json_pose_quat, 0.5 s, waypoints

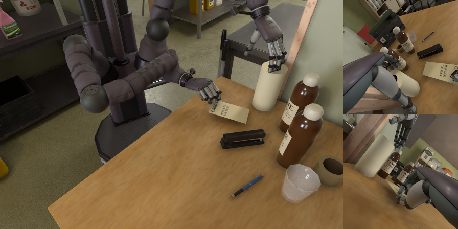R 516 255 35, 66 30 -69, 64 27 72, 0, tips 13 40 136, 17 48 123, 7 35 80, -9 32 70, -22 32 63. L 547 400 211, 0 0 -100, -100 0 0, 114, tips 15 24 137, 21 -109 141, 4 -109 141, -13 -110 136, -28 -111 118. Camera 1076 -193 648, -66 29 -69, 43 90 -5
{"right": {"position": [0.516, 0.255, 0.035], "rotation": [0.207, 0.505, 0.769, 0.334], "gripper": 0.000, "thumb": [0.013, 0.040, 0.136], "index": [0.017, 0.048, 0.123], "middle": [0.007, 0.035, 0.080], "ring": [-0.009, 0.032, 0.070], "little": [-0.022, 0.032, 0.063]}, "left": {"position": [0.547, 0.400, 0.211], "rotation": [0.001, 0.708, -0.707, 0.000], "gripper": 0.114, "thumb": [0.015, 0.024, 0.137], "index": [0.021, -0.109, 0.141], "middle": [0.004, -0.109, 0.141], "ring": [-0.013, -0.110, 0.136], "little": [-0.028, -0.111, 0.118]}}

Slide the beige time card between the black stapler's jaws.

{"right": {"position": [0.531, 0.285, 0.031], "rotation": [0.233, 0.566, 0.726, 0.314], "thumb": [0.015, 0.048, 0.133], "index": [0.017, 0.046, 0.123]}, "left": {"position": [0.547, 0.399, 0.211]}}
